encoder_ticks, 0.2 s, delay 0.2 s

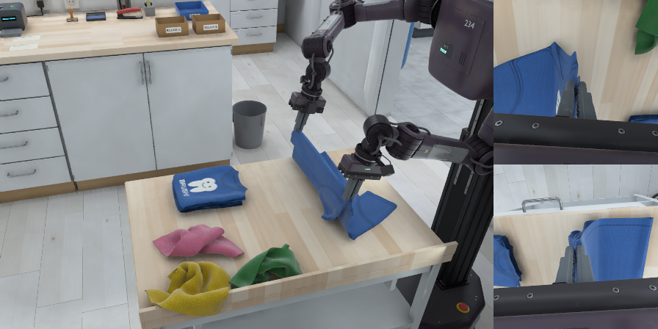R joints 71 46 -84 98 -74 -25 47, 519 -193 936, 24 0 -97, -97 0 -24, 3. L joints 7 -3 2 105 -23 -99 -69, 517 194 935, 24 0 -97, 97 1 24, 4. Torso joints 815. Base. Camera 1058 1072 1713, -22 -79 -56, -97 26 2
2858,2571,1091,3167,1207,1766,2586,3,2129,2009,2070,3248,1783,925,1264,4,815,0,0,2048

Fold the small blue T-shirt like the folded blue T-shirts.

2857,2506,1075,3033,1221,1802,2523,1,2193,2021,2066,3130,1791,944,1265,2,815,0,0,2048
